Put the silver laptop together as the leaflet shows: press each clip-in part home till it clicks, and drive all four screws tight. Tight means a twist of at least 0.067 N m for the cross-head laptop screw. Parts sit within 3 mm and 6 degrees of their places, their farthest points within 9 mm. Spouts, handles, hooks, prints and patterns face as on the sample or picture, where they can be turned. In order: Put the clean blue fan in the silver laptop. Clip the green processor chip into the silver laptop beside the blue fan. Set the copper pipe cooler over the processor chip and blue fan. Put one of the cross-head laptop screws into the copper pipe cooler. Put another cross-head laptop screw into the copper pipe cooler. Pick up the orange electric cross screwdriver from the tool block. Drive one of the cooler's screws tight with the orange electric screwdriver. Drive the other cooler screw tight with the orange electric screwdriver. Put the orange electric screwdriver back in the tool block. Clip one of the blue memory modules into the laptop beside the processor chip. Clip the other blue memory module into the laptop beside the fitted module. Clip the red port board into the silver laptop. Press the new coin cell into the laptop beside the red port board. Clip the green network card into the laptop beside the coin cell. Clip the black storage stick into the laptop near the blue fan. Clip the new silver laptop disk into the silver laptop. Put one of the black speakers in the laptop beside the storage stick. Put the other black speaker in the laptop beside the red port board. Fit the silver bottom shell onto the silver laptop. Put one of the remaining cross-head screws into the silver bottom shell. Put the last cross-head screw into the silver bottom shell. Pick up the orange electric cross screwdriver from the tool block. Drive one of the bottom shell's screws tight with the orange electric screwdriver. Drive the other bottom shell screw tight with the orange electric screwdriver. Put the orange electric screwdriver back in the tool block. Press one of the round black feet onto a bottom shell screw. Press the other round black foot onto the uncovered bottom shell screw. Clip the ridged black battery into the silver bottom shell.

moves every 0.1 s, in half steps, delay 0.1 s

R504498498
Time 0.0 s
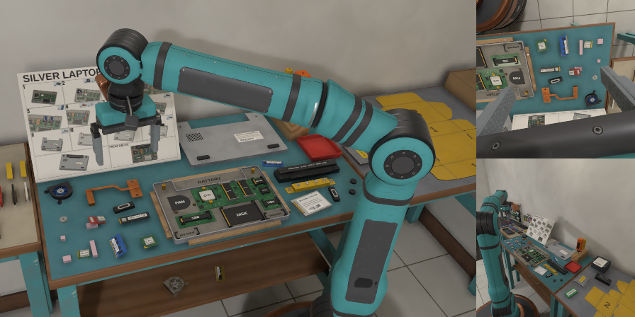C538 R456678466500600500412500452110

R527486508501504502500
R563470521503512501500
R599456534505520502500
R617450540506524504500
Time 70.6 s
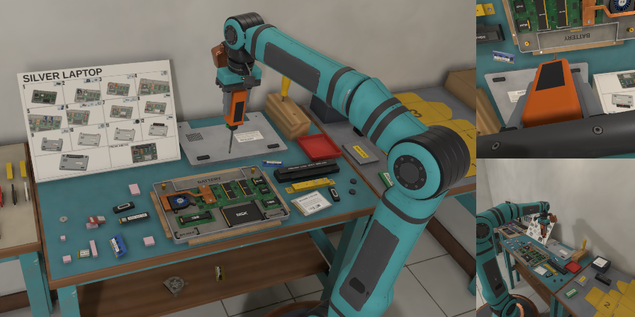C538 R518695547500600500411500455042

R589472603
R589478603502504499500
R590484605502504499500
R590488605502504499500
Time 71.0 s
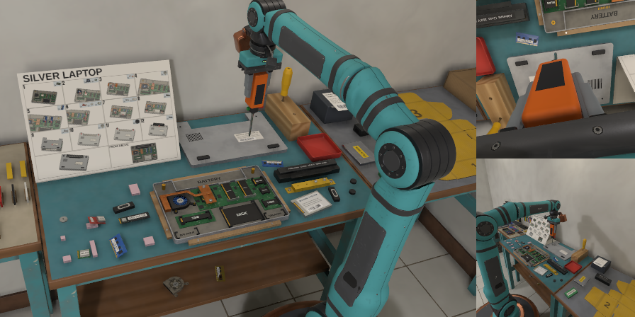C538 R534690566500600500410500457042

R590494605
R590498605502504499500
R590502605502504499500
R589506603
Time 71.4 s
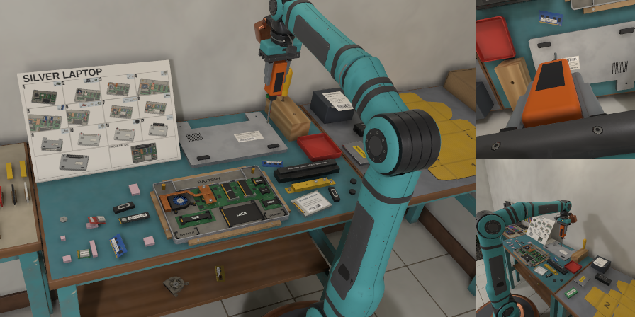C538 R549690584500600500409500459042

R590510605499504498500
R589514603
R587520604500504500500
R582524598502504499500
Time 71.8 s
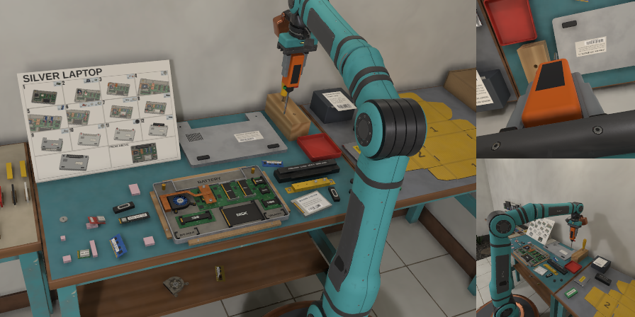C538 R562692599500600499408500460042

R559518568
R532508534
hold
R499496498
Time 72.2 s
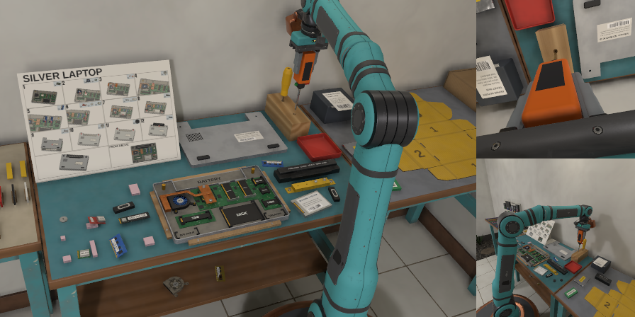C538 R571695610500600500408500462042

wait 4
R498494496
hold
hold
R498506496
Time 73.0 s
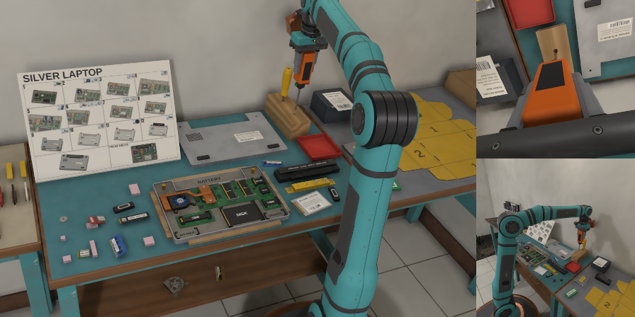C538 R571695610500600500408500462042

R498516496
R498528496
R499530498
R501522497
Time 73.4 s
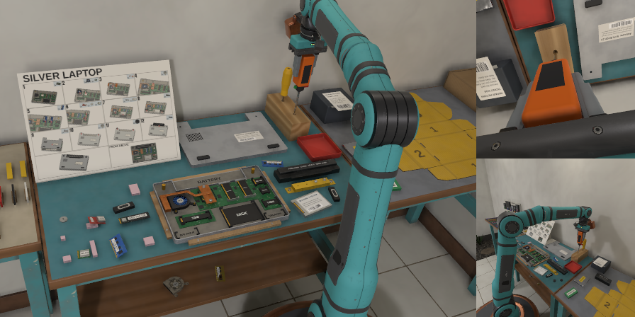C538 R571699610500600500408500462042

hold
hold
R498496496
hold
hold
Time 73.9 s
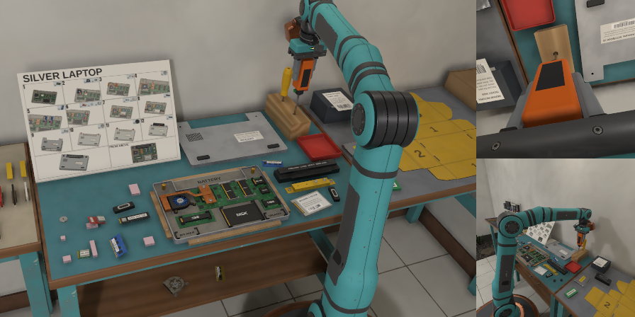C538 R571701610500600500408500462042

R499518498
R499542498
R499562498
R498564496
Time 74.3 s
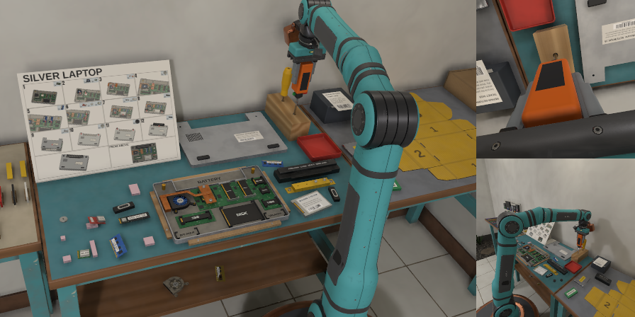C538 R571706610500600500408500462042

R498550496
R498532496
R501514497
hold
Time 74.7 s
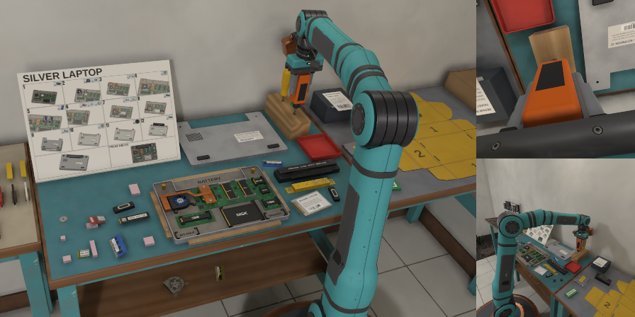C538 R571715610500600500408500462042

hold
hold
hold
R498498496500500500518
hold
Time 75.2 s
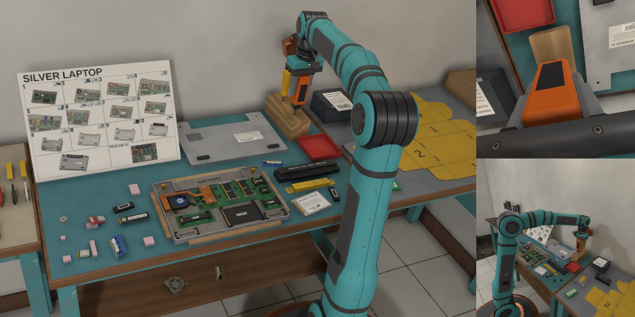C538 R571715610500600500408500462048

hold
hold
R499472498
R499426498
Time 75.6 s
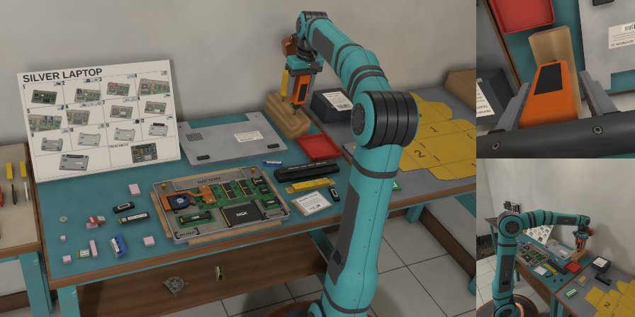C538 R571715610500600500408500462060

R499382498
R499358498
R502360484500498500500
R509376459500496500500
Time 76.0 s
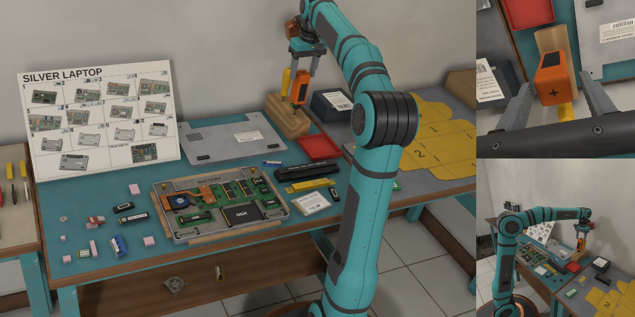C538 R571697610500600500408500462060

R516404424500492500479
R522438393500488500500
R518468373500478500500
R510488365500466500500
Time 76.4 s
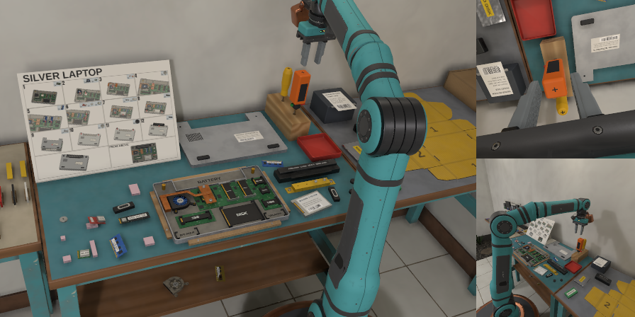C538 R574682595500600500410500456039

R489496372500448500500
R469498390500432500500
R450508413500422500500
R439528432499416498500
